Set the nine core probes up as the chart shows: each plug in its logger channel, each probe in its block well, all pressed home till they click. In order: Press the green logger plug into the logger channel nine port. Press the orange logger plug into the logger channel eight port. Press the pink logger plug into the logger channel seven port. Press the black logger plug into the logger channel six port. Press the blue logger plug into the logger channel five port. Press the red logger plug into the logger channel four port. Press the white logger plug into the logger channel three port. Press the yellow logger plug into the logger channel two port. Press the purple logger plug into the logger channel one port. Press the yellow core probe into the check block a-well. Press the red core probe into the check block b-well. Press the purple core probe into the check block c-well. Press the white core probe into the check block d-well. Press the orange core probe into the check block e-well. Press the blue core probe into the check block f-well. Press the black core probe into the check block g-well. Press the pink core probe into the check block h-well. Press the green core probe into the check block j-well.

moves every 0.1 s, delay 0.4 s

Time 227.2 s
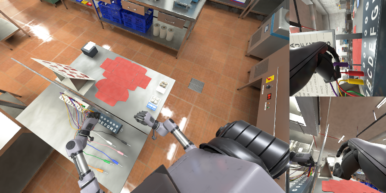C569 R486672275407529524483411542008t515530608i522563609m505543574r489540566l473538560e585643206 L408682285469542586421539453001t513466609i522445610m505455563r488457556l472460550e448648171 E466569

L500502500
L500503500
hold
L500502501
hold
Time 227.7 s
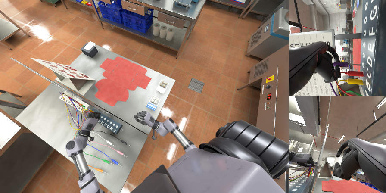C569 R486672275407529524483411542008t515530608i522563609m505543574r489540566l473538560e585643206 L408682285470541586421539453001t513466609i522445610m505455563r488457556l472460550e448648171 E466569

L500502500
L500502499
L500503500
L500503500
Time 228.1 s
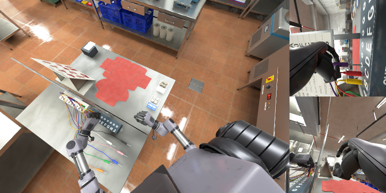C569 R486672275407529524483411542008t515530608i522563609m505543574r489540566l473538560e585643206 L408684285470541586421539453001t513466609i522445610m505455563r488457556l472460550e448648171 E466569

L500503501
L500503500
L500503500
L500504500
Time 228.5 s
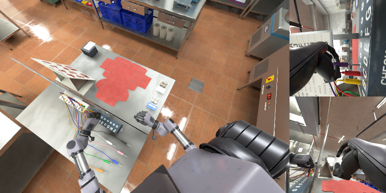C569 R486672275407529524483411542008t515530608i522563609m505543574r489540566l473538560e585643206 L408685285470541586421539453001t513466609i522445610m505455563r488457556l472460550e448648171 E466569

L500503500
hold
hold
L500502500
